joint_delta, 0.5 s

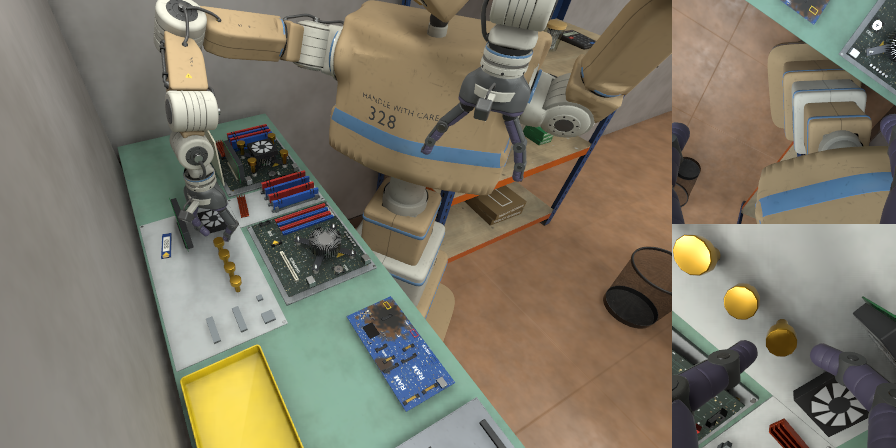R joints 114 39 -126 99 -65 13 -133, 411 -326 60, 0 0 -100, 18 -98 0, 36, tips 0 -26 146, 0 26 147. L joints 161 17 -111 109 -69 62 -89, 279 153 352, 0 0 -100, 0 -100 0, 126, tips 0 75 146, 0 -74 147. Torso joints 458. Base. Camera 846 180 719, -64 -30 -71, -45 89 3

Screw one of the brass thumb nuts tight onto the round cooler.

R490497501499506492504501t500500500i500500500 B500500500
